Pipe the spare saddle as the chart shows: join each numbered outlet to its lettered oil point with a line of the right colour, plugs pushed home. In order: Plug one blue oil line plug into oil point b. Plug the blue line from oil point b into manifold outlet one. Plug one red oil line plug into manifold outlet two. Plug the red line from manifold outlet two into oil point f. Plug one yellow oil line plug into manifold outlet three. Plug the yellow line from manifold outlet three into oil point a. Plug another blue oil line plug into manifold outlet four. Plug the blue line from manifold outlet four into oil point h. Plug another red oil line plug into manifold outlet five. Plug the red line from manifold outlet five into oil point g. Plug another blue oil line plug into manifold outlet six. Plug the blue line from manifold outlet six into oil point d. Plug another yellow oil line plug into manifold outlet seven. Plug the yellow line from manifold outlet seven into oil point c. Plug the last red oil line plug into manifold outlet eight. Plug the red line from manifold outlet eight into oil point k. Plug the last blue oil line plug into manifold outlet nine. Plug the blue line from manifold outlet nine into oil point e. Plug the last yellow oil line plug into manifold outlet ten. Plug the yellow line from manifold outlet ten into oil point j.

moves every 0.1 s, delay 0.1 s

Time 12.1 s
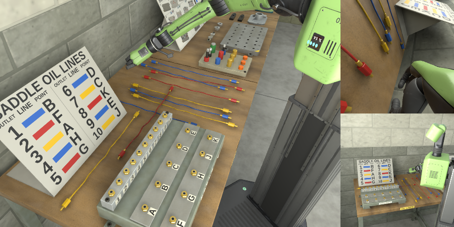C541 R459672532449571549435505424014t517526607i517568608m506544574r490540566e555590519

R504501506499498500500
R508501513498496499500
R513501520497495498500
R517500524496494499500
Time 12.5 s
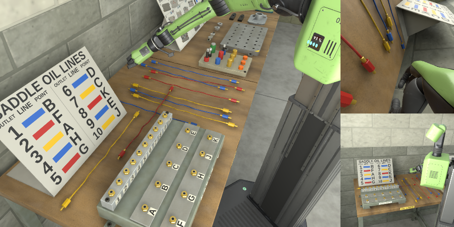C541 R461672534448572546438504422014t517526607i517568608m506544574r490540566e555590520

R520500526496495499500
R520499524496496499500
R518499519497497499500
R515498514498498500500
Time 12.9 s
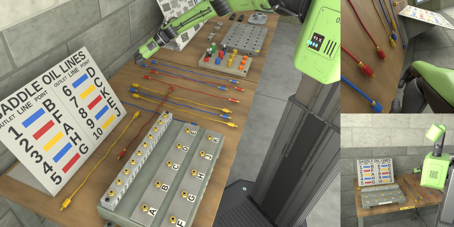C541 R468672545446575537444501417014t517526607i517568608m506544574r490540566e556591520

R508499508499499500500
R503499503
hold
R499499500500500500500
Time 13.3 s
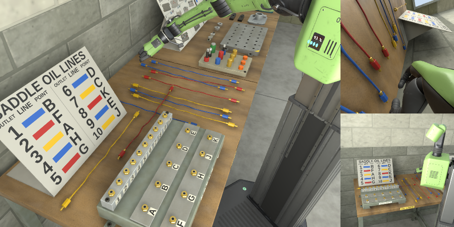C541 R472672548445576535446499416014t517526607i517568608m506544574r490540566e557592520

R499501499
R498506501502503502500
R495512504505506505500
R495517504506507506500
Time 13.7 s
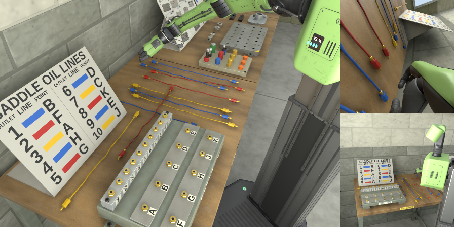C541 R472673549445575536444499417014t517526607i517568608m506544574r490540566e557593519

R495520502505507506500
R497519501504505505500
R499516500503504504500
R500509500
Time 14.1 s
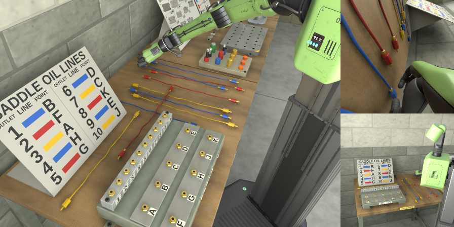C541 R470680550443568547437500423014t517526607i517568608m506544574r490540566e558602514

hold
Rt501500500
hold
Rt501504500i500496500
R500501500t501505500i500495500
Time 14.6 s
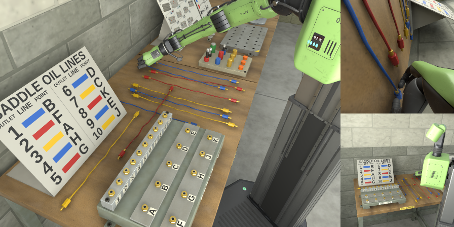C541 R470682551443566549435500424014t516526606i517568608m506544574r490540566e557605513

R500502499i501495500
R500502500500500500500i501495500
Ri501495500
Rt501501500i501495500
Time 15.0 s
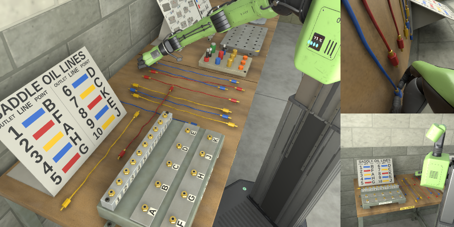C541 R470682550442566549435500424007t517531606i518563608m506543574r490540566e557605512

Rt500502500i500495500
Rt500501500i500497500
Rt500501499i500498498m500500499r500500499
Rm500500497r500500497
